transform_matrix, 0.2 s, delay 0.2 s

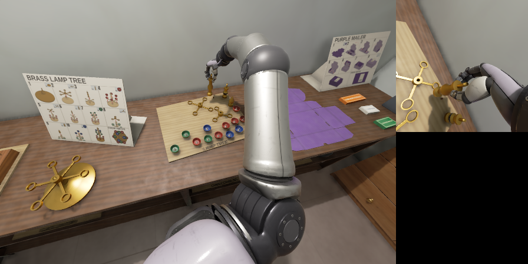R 616 -418 166, 0 0 -100, 100 9 0, 21, tips 13 22 104, 20 55 105, 5 55 105, -8 35 48. Base. Head -31 54. Camera 114 -40 557, 50 -30 -81, -51 -86 0
matrix: -0.087 0.996 -0.002 0.616 0.996 0.087 -0.001 -0.418 -0.001 -0.002 -1.000 0.166; gripper: 0.021; thumb: 0.013 0.022 0.104; index: 0.020 0.055 0.105; middle: 0.005 0.055 0.105; ring: -0.008 0.035 0.048
base: 0.000 0.000 0.000
head: -0.538 0.941

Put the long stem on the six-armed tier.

matrix: -0.424 0.906 -0.001 0.583 0.906 0.424 -0.002 -0.335 -0.002 -0.002 -1.000 0.191; gripper: 0.006; thumb: 0.014 0.037 0.099; index: 0.019 0.047 0.102; middle: 0.005 0.047 0.102; ring: -0.008 0.036 0.047
